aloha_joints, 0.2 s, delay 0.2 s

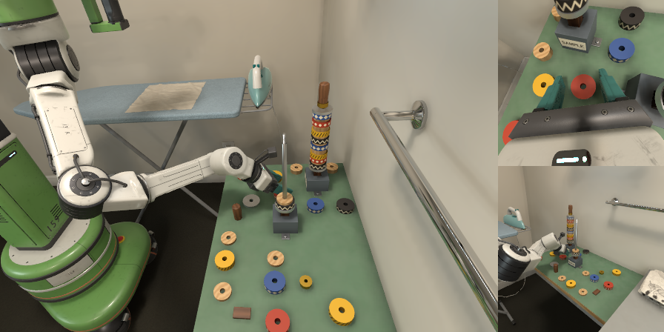R joints 66 59 -114 103 26 -37 -141, 913 -23 45, 65 31 -69, 43 -90 0, 65. Torso joints 387. Base. Camera 904 -669 640, -11 78 -62, 99 7 -9
[1.157, 1.038, -1.987, 1.806, 0.461, -0.642, -2.469, 0.69, 0.387, 0.000, 0.000, 0.000]

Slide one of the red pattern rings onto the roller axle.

[1.152, 1.001, -2.004, 1.747, 0.434, -0.601, -2.478, 0.26, 0.387, 0.000, 0.000, 0.000]
